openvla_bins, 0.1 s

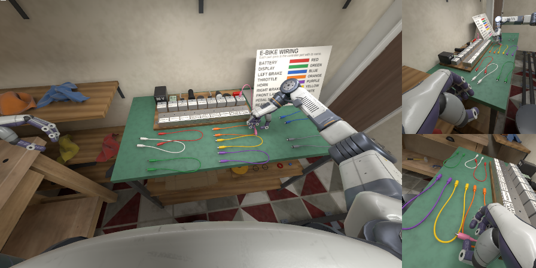R 277 -22 667, -2 85 53, -100 -4 3, 12, tips 17 28 106, 17 67 108, 6 43 74, -10 40 66, -21 39 60. L -495 28 429, 50 69 52, -61 71 -36, 24, tips 15 -28 124, 21 -66 125, 4 -66 125, -12 -67 122, -27 -69 109. Base. Camera 539, 0 -61 -79

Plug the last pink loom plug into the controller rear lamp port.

128 131 132 128 128 128 33 128 128 128 128 128 128 128 128 128 128 128 128 128 128 128 128 128 128 128 128 128 62 128 128 128 128 128 128 128 128 128 128 128 128 128 128 128 128 128 128
